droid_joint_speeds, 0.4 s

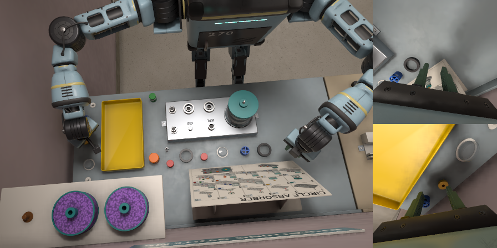R joints 123 77 -122 85 85 -83 -40, 405 -603 61, -17 -19 -97, 76 -65 -1, 55. L joints 114 33 -105 88 -86 78 4, 540 184 92, 0 0 -100, 77 64 0, 31. Torso joints 460. Base. Camera 736 -205 1133, -31 0 -95, 7 100 -2

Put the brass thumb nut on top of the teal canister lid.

[-0.17, -0.06, -0.01, -0.28, 0.05, 0.19, -0.19, 0.50, 0.00, 0.00, 0.00, 0.00, 0.00, 0.00, 0.00, 0.72, 0.000, 0.000, 0.000, 0.000]
